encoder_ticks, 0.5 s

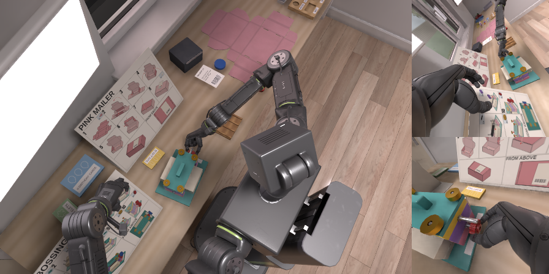R joints 68 65 -106 127 49 -23 91, 363 -90 38, -32 69 -65, 94 16 -30, 13, tips 14 22 104, 13 58 105, 5 38 53, -9 36 47, -18 35 43. L joints 135 74 -112 120 125 -68 -23, 401 221 324, 0 0 -100, -38 92 0, 40, tips 12 -13 104, 20 -66 105, 6 -66 105, -8 -34 55, -18 -33 50. Torso joints 680. Base. Camera 123 236 1178, 19 -34 -92, -85 -53 2
2825,2786,836,3498,2601,1785,3083,13,14,22,104,13,58,105,5,38,53,-9,36,47,-18,35,43,3579,2892,771,3411,3466,1278,1782,40,12,-13,104,20,-66,105,6,-66,105,-8,-34,55,-18,-33,50,680,0,0,2048

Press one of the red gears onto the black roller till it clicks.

2797,2763,865,3505,2557,1759,3129,1,18,59,85,20,19,83,5,38,53,-9,35,47,-18,35,43,3579,2892,771,3411,3466,1278,1782,40,13,-12,104,20,-66,105,6,-66,105,-8,-34,55,-18,-33,50,680,0,0,2048
